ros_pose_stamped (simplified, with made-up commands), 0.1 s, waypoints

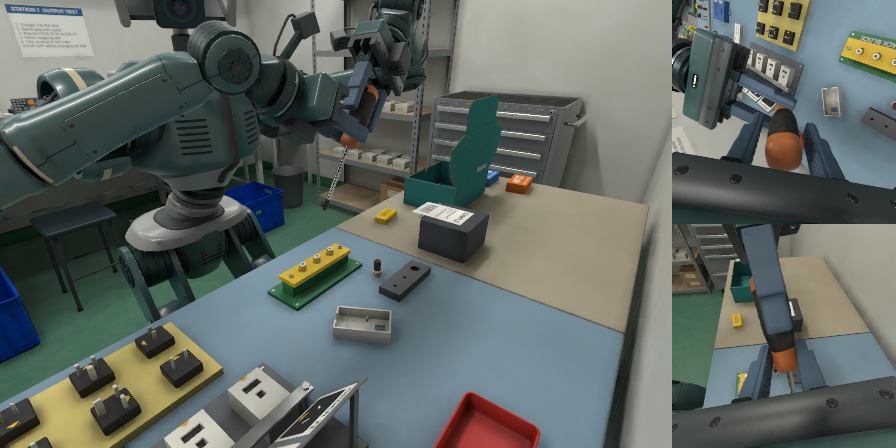R 440 12 300, 12 85 -50, 98 -1 21, 27. L 435 42 325, 15 -69 -71, -2 72 -69, 46. Base. Camera 775 -405 413, -59 68 -43, 76 65 -1
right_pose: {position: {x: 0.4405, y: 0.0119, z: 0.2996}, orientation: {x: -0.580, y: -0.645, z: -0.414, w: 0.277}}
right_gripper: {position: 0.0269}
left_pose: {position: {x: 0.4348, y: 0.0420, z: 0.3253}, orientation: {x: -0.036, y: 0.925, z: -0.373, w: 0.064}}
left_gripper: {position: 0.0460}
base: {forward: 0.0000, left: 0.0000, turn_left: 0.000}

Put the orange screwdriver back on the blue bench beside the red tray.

right_pose: {position: {x: 0.4401, y: 0.0122, z: 0.2995}, orientation: {x: -0.581, y: -0.645, z: -0.412, w: 0.276}}
right_gripper: {position: 0.0000}
left_pose: {position: {x: 0.4332, y: 0.0474, z: 0.3320}, orientation: {x: -0.042, y: 0.925, z: -0.372, w: 0.066}}
base: {forward: -0.0006, left: -0.0002, turn_left: 0.000}
